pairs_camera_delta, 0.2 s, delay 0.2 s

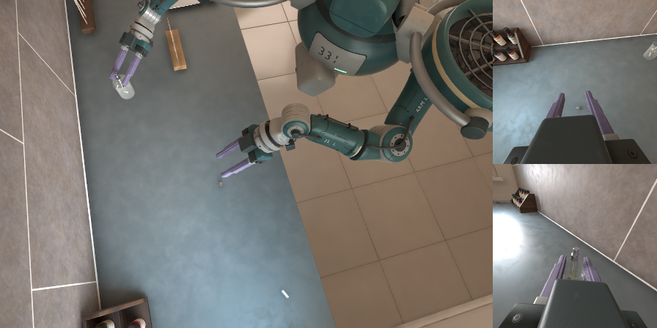R -400 -269 956, -45 89 4, -89 -45 9, 34. L -57 0 764, -69 39 61, -26 -92 29, 40. Camera 931, 7 -31 -95

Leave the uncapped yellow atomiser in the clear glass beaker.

R: position x=+16 y=-38 z=-20 | L: position x=+0 y=+0 z=+0
